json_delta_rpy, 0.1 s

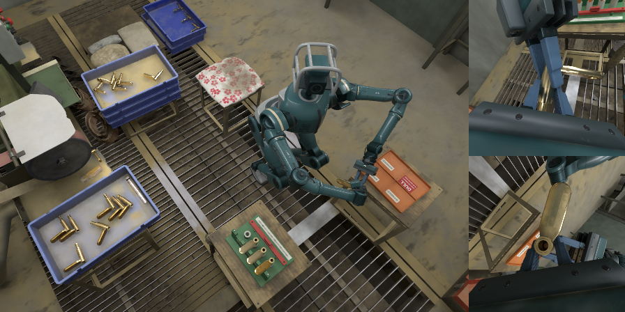R 496 53 702, -37 59 -72, -83 13 54, 28. L 493 73 696, 45 -64 -62, -89 -26 -38, 27. Base. Camera 720 -884 2259, -40 26 -88, 51 86 2

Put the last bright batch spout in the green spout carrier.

{"right": {"grip": 0.00}, "left": {"grip": 0.00}}
